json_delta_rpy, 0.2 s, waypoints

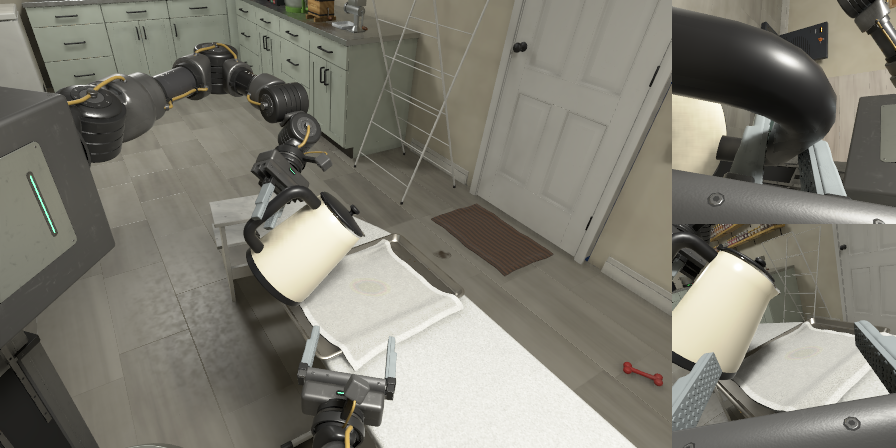R 564 144 1054, -10 99 4, 100 10 0, 108. L 353 308 1136, -2 -91 -41, -51 -34 79, 23. Camera 641 -299 1596, -20 79 -58, 97 26 3

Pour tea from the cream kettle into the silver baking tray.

{"right": {"position": {"x": -1.6, "y": -0.4, "z": 0.6}, "rotation": {"roll": 0.0, "pitch": -0.1, "yaw": 0.0}}, "left": {"position": {"x": -10.5, "y": -7.0, "z": -3.3}, "rotation": {"roll": 4.7, "pitch": -7.3, "yaw": -0.6}, "grip": 0.12}}
